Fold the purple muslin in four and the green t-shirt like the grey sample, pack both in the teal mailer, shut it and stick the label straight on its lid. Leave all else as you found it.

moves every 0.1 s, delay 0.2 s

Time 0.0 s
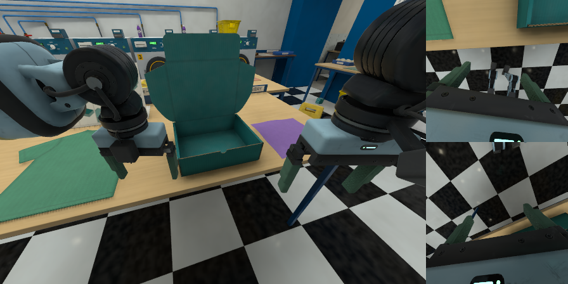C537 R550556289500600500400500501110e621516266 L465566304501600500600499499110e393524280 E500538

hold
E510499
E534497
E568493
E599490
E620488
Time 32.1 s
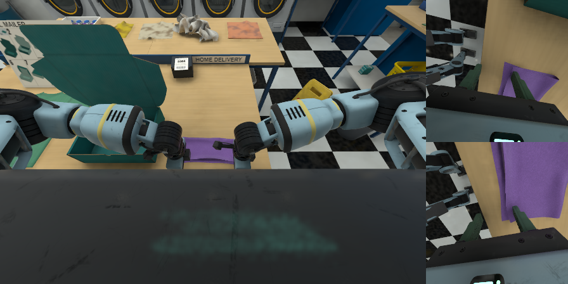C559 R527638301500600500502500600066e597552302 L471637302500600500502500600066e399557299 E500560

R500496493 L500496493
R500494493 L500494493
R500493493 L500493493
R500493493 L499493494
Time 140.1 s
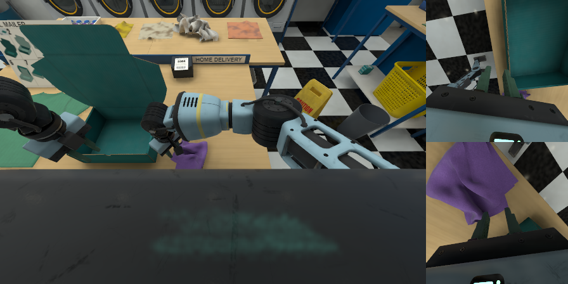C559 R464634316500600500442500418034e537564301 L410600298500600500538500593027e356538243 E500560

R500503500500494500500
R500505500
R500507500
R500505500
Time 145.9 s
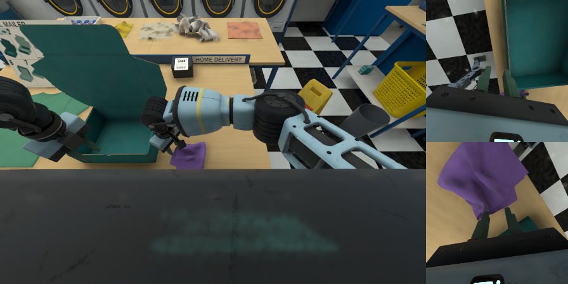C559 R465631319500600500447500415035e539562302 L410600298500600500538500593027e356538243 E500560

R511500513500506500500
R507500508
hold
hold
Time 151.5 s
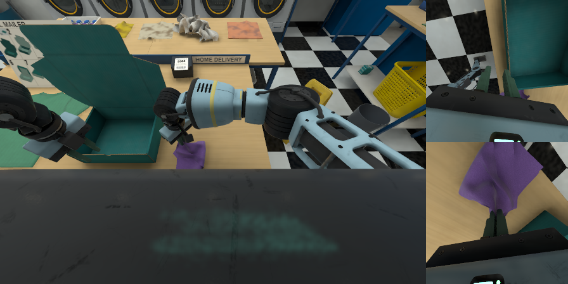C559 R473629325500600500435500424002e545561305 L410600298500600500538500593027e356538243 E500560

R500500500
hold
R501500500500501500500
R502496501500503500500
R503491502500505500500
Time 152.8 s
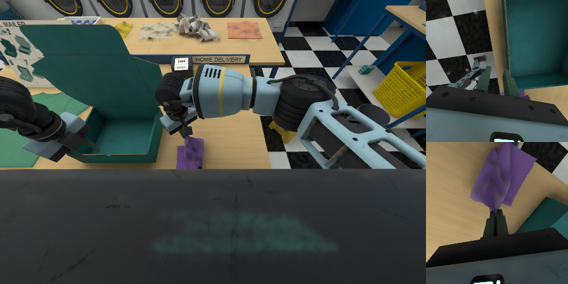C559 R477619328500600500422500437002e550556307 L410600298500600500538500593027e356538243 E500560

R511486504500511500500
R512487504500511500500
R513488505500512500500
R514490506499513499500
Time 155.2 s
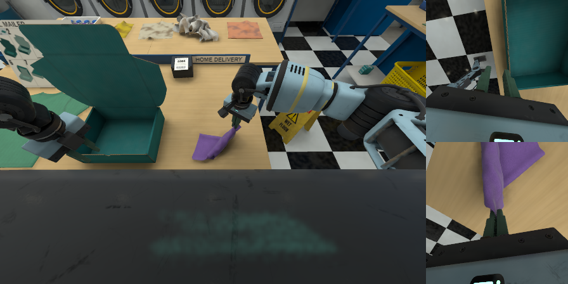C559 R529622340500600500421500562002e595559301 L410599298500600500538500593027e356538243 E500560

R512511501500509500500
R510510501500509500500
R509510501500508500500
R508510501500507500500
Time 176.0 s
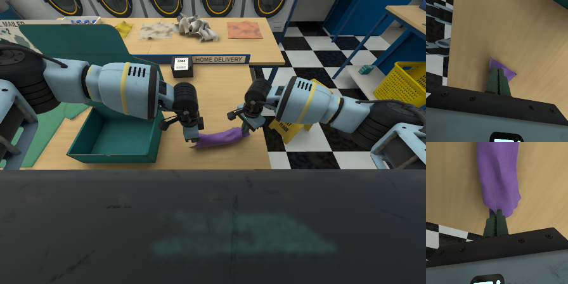C559 R540634340500600500446500584002e601565296 L483624325500600500486500599002e414541308 E500560

L501490518500502500500
L501490521500502500500
L500491524500503500500
L500492528500504500500
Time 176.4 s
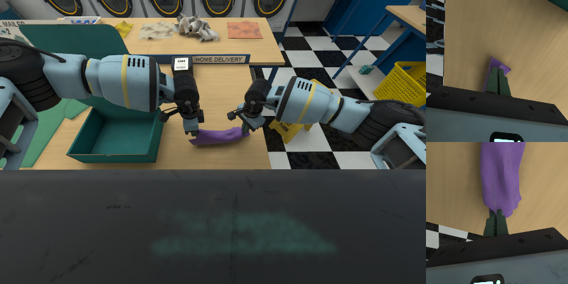C559 R540634340500600500446500584002e601565296 L483621331500600500488500599002e415539308 E500560

L501494530500504500500
L501498529500503500500
L501501530500503500500
L501506528500504500500
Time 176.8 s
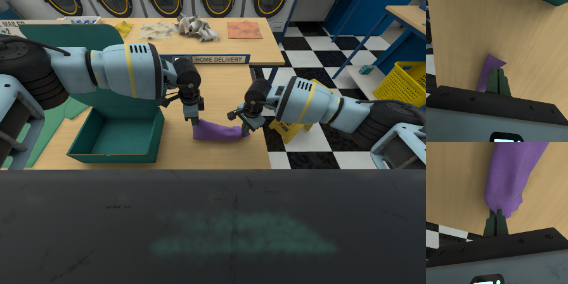C559 R540634340500600500446500584002e601565296 L484617343500600500493500600002e419540309 E500560

L500510526501504500500
L500514523501503500500
L501516520501503500500
L501516516501503500500
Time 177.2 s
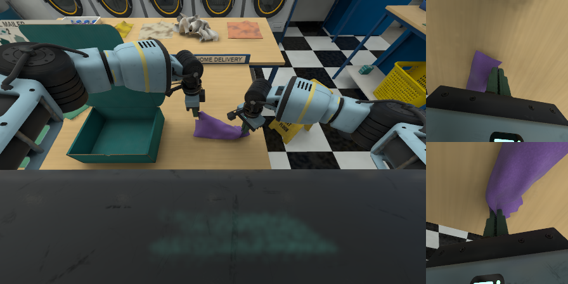C559 R540634340500600500446500584002e601565296 L484619355500600500499500600002e426543310 E500560

L500515514500502500500
L500513511500502500500
L500511508
L501506505
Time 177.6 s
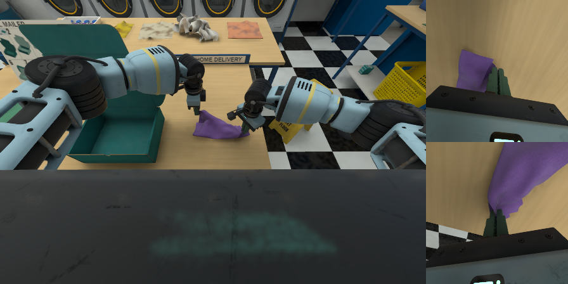C559 R540634340500600500446500584002e601565296 L484626363500600500502500600002e433549310 E500560

hold
L500500500
hold
hold
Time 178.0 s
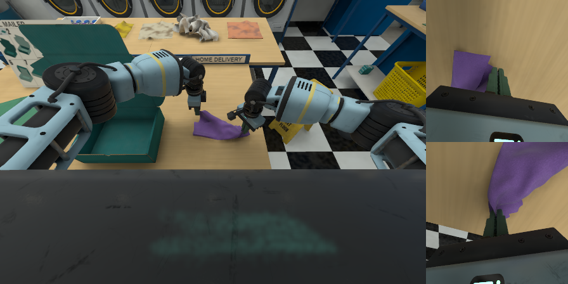C559 R540634340500600500446500584002e601565296 L485629365500600500504500600002e436552310 E500560

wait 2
R500500500500500500513
R500500500500500500529
R500499500
R500498500500500499509
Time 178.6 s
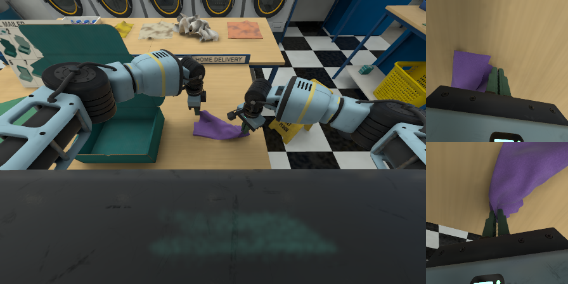C559 R540634340500600500446500584012e601565296 L485629365500600500504500600002e436552310 E500560

R501495500
R502491499
R506483497
R509475494499500500503 L501498500
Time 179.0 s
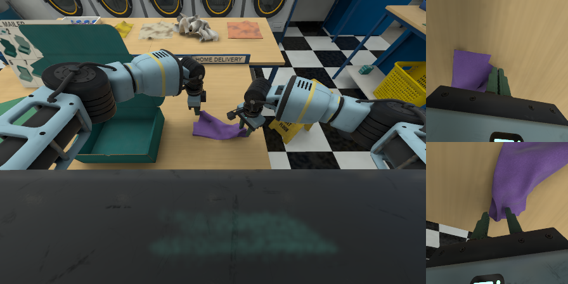C559 R540633340501600500446500584036e601565297 L485629365500600500504500600002e436552310 E500560

R511470493 L503492498
R511469493 L504483495
R511474492 L506474493
R510479491500500501500 L507466491
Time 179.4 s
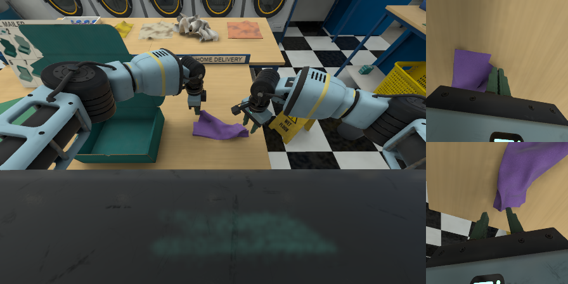C559 R544623338501600500446501584039e606560296 L485628365500600500504500600002e436551310 E500560

R508484491499504503500 L508460489e494472500
R506488492498507506500 L509455487
R505491491497508508500 L509452486
R504492490497509508500 L507454486
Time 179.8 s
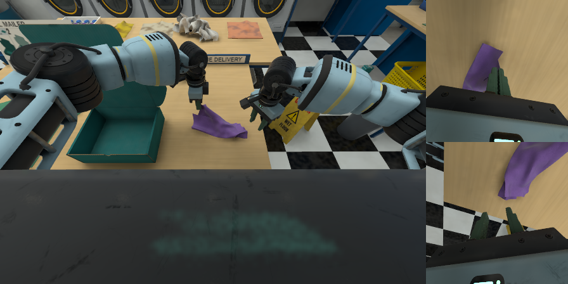C559 R548613335499600500448499585039e612556293 L488614361500600500504500600002e432542311 E500560

R504491491498509507500 L506453486
R504492490498509507500 L504457486
R504492489497509508500 L502461486499500497500
R504492490497508508500 L502463486499500494500
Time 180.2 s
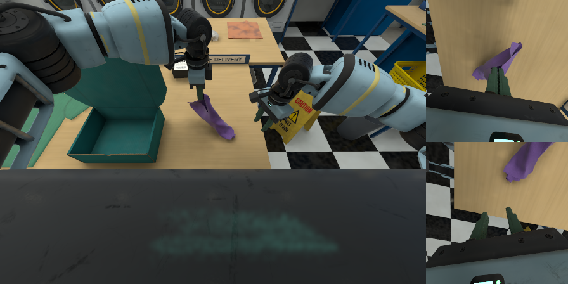C559 R550610331487599498459497591039e619556288 L491593355500600500504500600002e429530310 E500560

R503493490497508507500 L502465486499500493500
R503494488498509507500 L502464485500500492500
R503494488498509508500 L501465484500500492500
R503494488497509508500 L501464483499501492500
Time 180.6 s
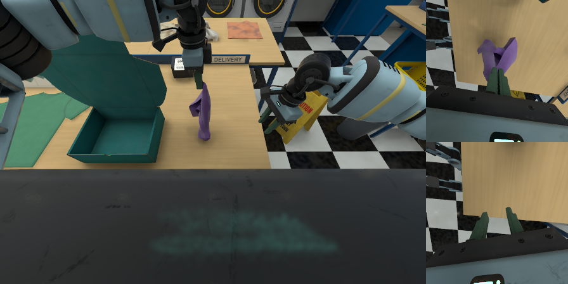C559 R551606326475597496472497596039e625556281 L492577348507600500504500600002e424522308 E500560

R503495488497509508500 L502464483499501493500e485485491
R502495488498508508500 L502465483500500493500e486485491
R502497487498508507500 L502465482500500492500e485488491
R501497486498509507500 L502466481499500492500e487488491
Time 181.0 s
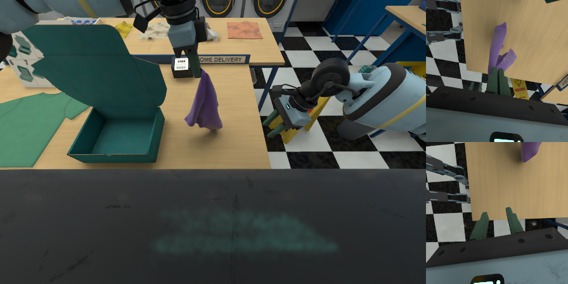C559 R552603320462593498488497599039e633556272 L493559340520598499504500600002e414514303 E500560

R501497486498509508500 L501466481499500492500e487490491
R501499487497508507500 L501468482499500493500
R501499492498505504500 L501479488
R500500497 L500494496500500499500
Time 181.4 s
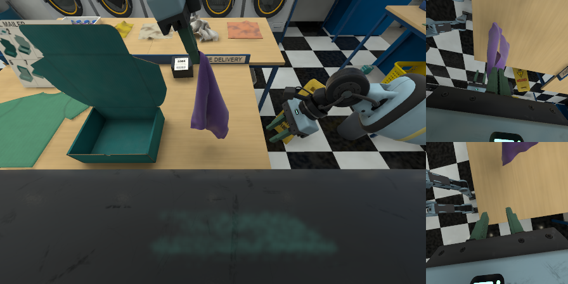C559 R553602314452588501501499600039e638555263 L493544332532595499504500600002e409510300 E500560

L501500500500500499500
hold
hold
L500500500
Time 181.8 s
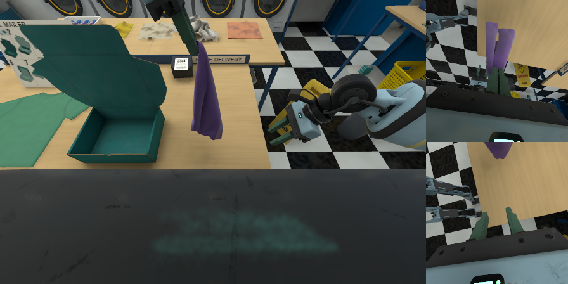C559 R553602313451587501504501600039e638555262 L493541330534594499504500600002e408510299 E500560

hold
hold
hold
hold
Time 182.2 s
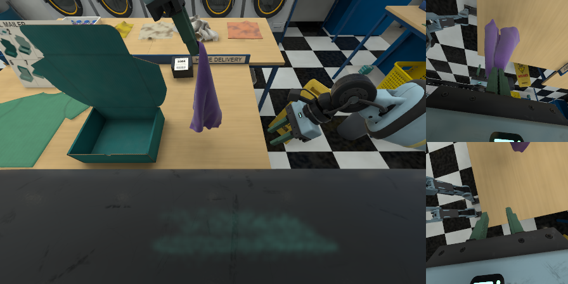C559 R553602313451587501504500600039e638555262 L493541330534594499504500600002e408510299 E500560

hold
hold
hold
hold
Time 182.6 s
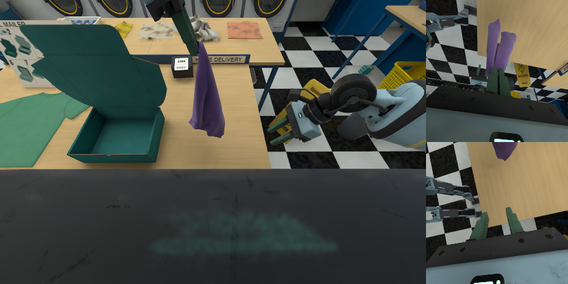C559 R553602313451587501504500600039e638555262 L493541330534594499504500600002e408510299 E500560

hold
hold
hold
hold
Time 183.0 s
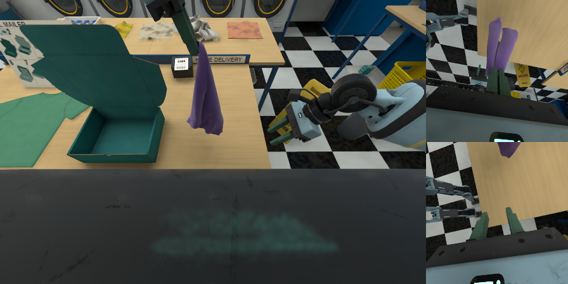C559 R553602313451587501504500600039e638555262 L493541330534594499504500600002e408510299 E500560

hold
hold
hold
hold
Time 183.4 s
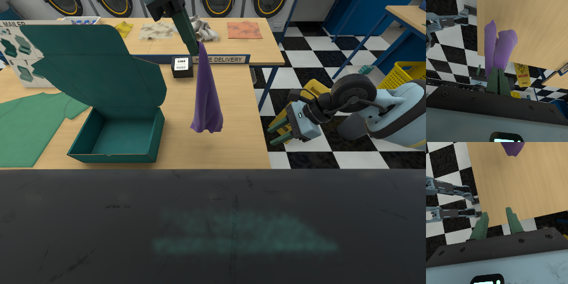C559 R553602313451587501504500600039e638555262 L493541330534594499504500600002e408510299 E500560

hold
hold
hold
hold
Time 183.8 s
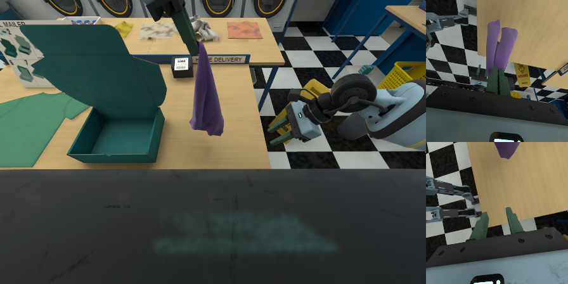C559 R553602313451587501504500600039e638555262 L493541330534594499504500600002e408510299 E500560

hold
hold
hold
hold
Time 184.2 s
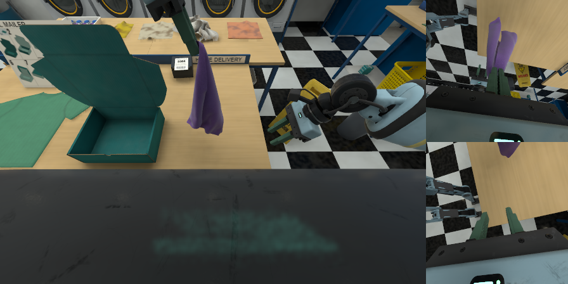C559 R553602313451587501504500600039e638555262 L493541330534594499504500600002e408510299 E500560

hold
hold
hold
hold
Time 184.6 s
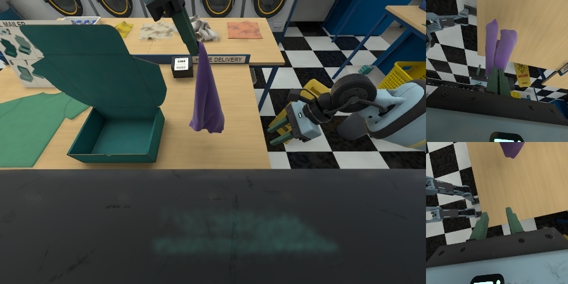C559 R553602313451587501504500600039e638555262 L493541330534594499504500600002e408510299 E500560

hold
hold
hold
hold
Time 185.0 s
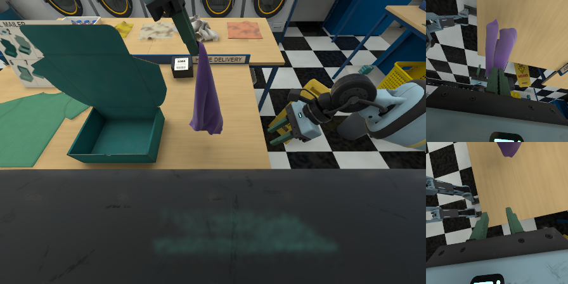C559 R553602313451587501504500600039e638555262 L493541330534594499504500600002e408510299 E500560

hold
hold
hold
hold
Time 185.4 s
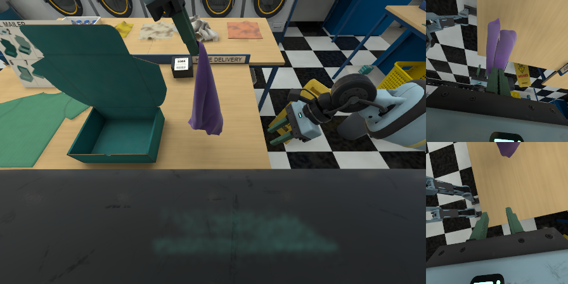C559 R553602313451587501504500600039e638555262 L493541330534594499504500600002e408510299 E500560

hold
hold
hold
hold
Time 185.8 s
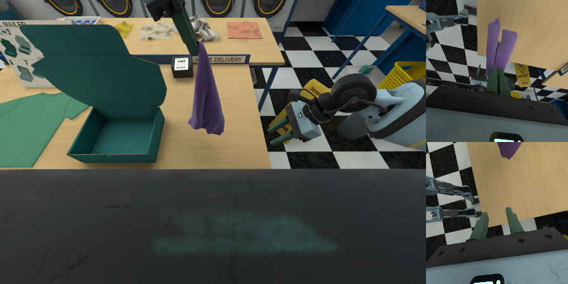C559 R553602313451587501504500600039e638555262 L493541330534594499504500600002e408510299 E500560

hold
hold
hold
hold
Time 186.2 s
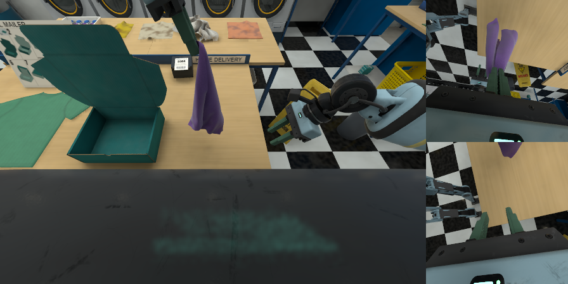C559 R553602313451587501504500600039e638555262 L493541330534594499504500600002e408510299 E500560

hold
hold
hold
hold
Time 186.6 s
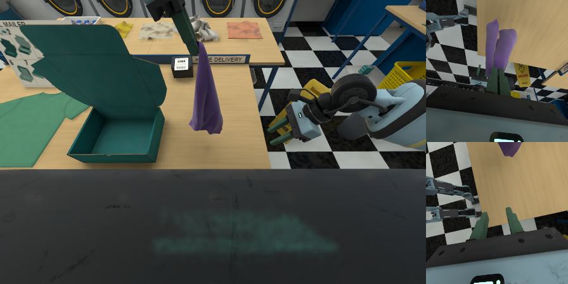C559 R553602313451587501504500600039e638555262 L493541330534594499504500600002e408510299 E500560

hold
hold
hold
hold
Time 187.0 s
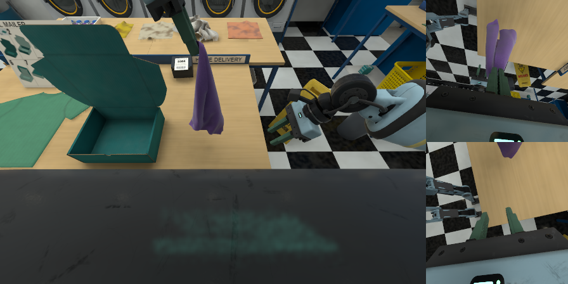C559 R553602313451587501504500600039e638555262 L493541330534594499504500600002e408510299 E500560

hold
hold
hold
hold
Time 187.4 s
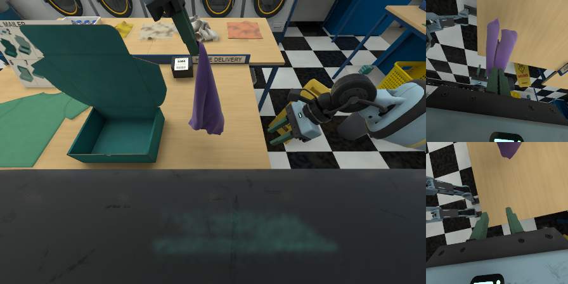C559 R553602313451587501504500600039e638555262 L493541330534594499504500600002e408510299 E500560

hold
hold
R498500501500500503500
R496500503500500506503
R494500504500500508500
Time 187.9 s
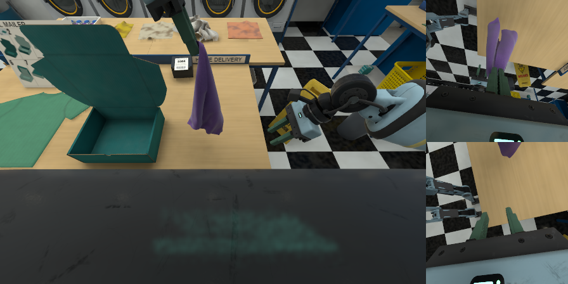C559 R553602313450587501504500600039e638555262 L493541330534594499504500600002e408510299 E500560

R493500504501500508500
R492499504501500509500
R491499505500500511500
R489500506500500513500
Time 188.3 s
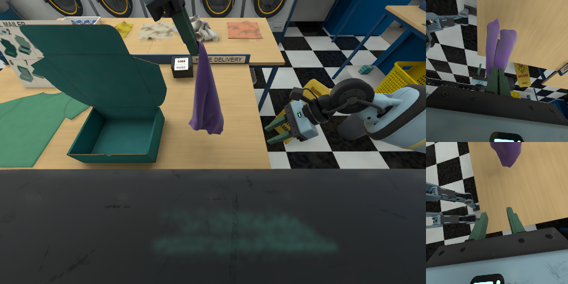C559 R549602315439579502503500600042e638557261 L493541330534594499504500600002e408510299 E500560

R488500506500500515503
R487499507500500516500
R487498508501500517500
R487498508501500518500e497512499
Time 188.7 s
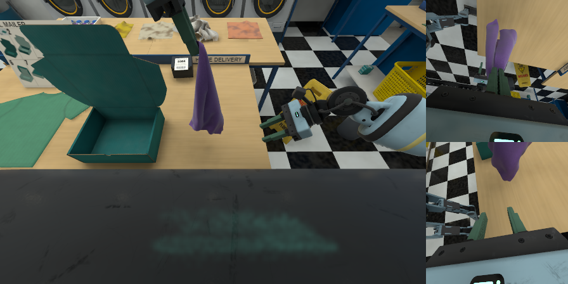C559 R545602317426567502503501600045e638560260 L493541330534594499504500600002e408510299 E500560

R487499508501501518500
R487499508500501518500
R488498508500500517503
R488498508501500516500
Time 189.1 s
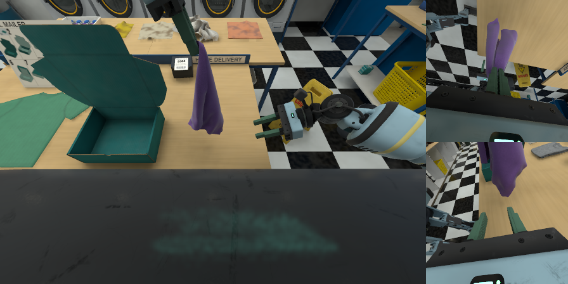C559 R539601320411545503503500600045e636566260 L493541330534594499504500600002e408510299 E500560

R489498507501501515500
R491499505500501514500
R492499505500500512500
R493499504500500510500
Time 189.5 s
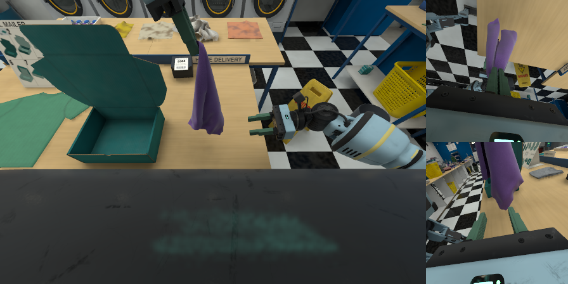C559 R534600324402520504504500600048e631578260 L493541330534594499504500600002e408510299 E500560

R494499504500500509503
R496499503500500508500
R496499503500500506500
R497499502501500503500
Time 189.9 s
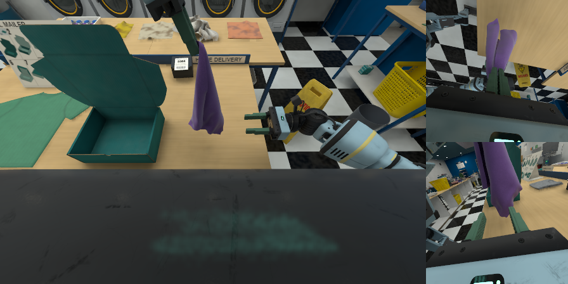C559 R532600326400508503503500600051e628583260 L493541330534594499504500600002e408510299 E500560

hold
hold
hold
L500500500499498501500
L499500500499495501500
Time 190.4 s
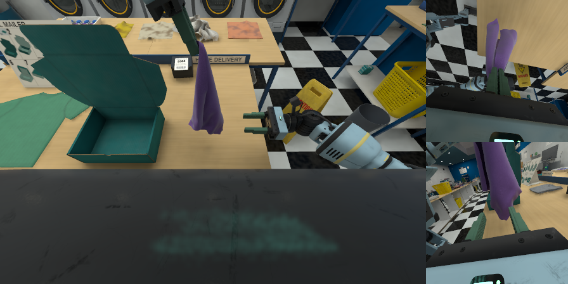C559 R531600326400503504504499600051e626586260 L493541330534594499504500600002e408510299 E500560

L499500501499494501500
L499501501499494502500
L499501500498494502500
L499500500498493502500
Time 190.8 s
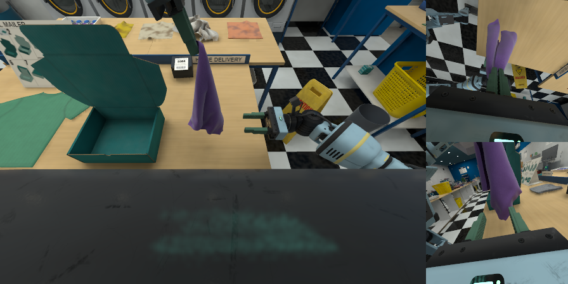C559 R531600326400504504504499600051e626585260 L493541330533595500497501600002e408509299 E500560

L499500500498493502500
L499500500499493502500
L499500500498492502500
L499500500498491502500
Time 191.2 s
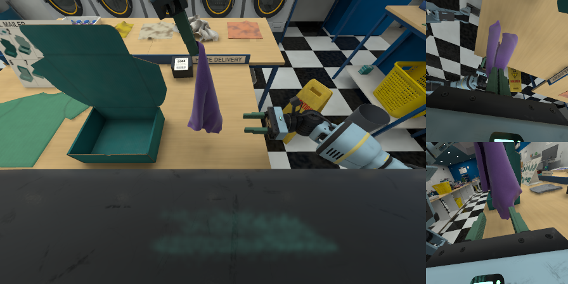C559 R531600326400504504504499600051e626585260 L493541330530596500487504599002e409508299 E500560

L499501500498491502500
L499501500498491503500
L499500500498490503500
L499500500498489503500
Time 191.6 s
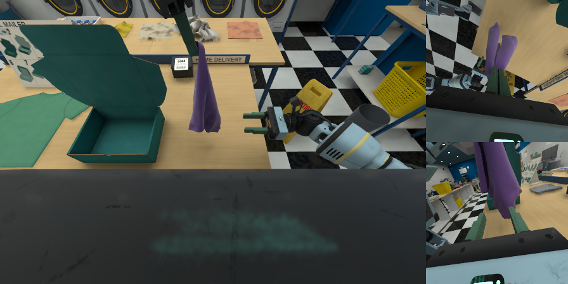C559 R531600326400504504504499600051e626585260 L492542330526596501474506596002e410506298 E500560

L499501500497489503500
L499501500497488503500
L498500500497488503500e504492498
L498500500497487503500
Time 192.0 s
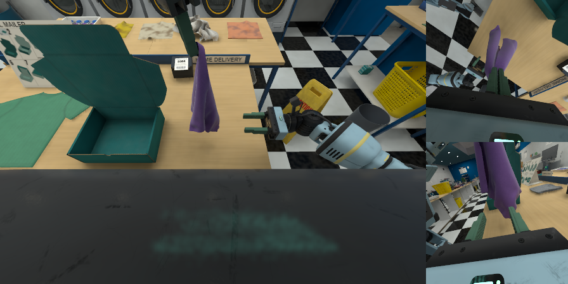C559 R531600326400504504504499600051e626585260 L492542330522598501458508590002e412504298 E500560

L498501500497486504500
L498502500497486504500
R500500500 L499500500497485503500
L499500500498484503500
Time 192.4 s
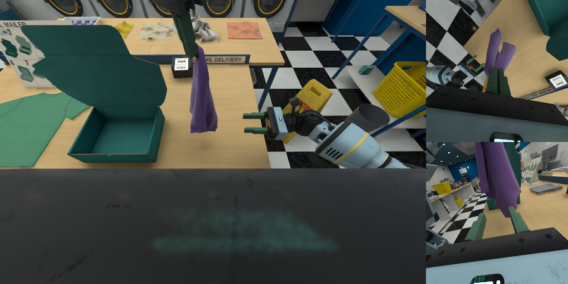C559 R531600327400504504504499600051e625586261 L491543331516599500441510580002e414502298 E500560

L498501500498483503500
L498501500499483503500
L498501501499483502500
L498501501499482502500e502493496
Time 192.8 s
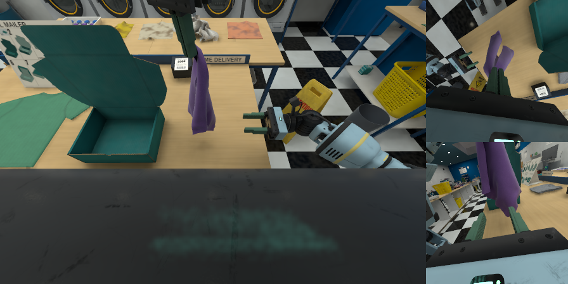C559 R531600327400504504504499600051e625586261 L490543331512599500422509562002e416499297 E500560

L498501500499481503500
L498501500499483503500
L499499500499490501500
hold
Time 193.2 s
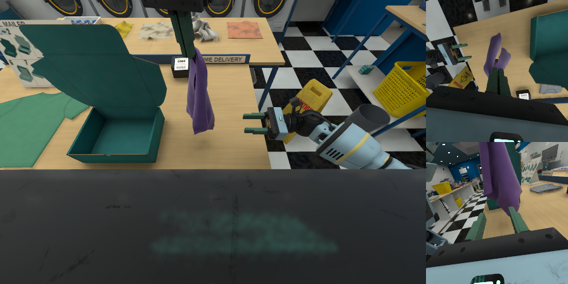C559 R531600326400504504504499600051e626586260 L490543330508600501408507539002e417496295 E500560

hold
hold
hold
hold
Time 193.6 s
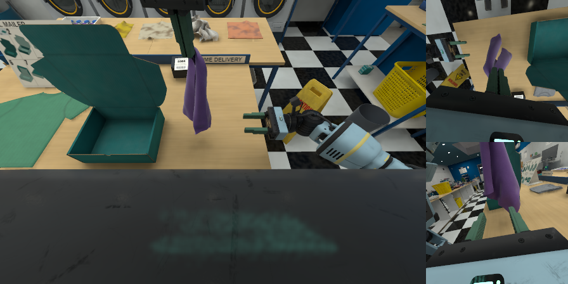C559 R531600326400504504504499600051e626585260 L489543330507600501406507534002e418496295 E500560

hold
hold
L499501500500492501500
L498501500499484503500
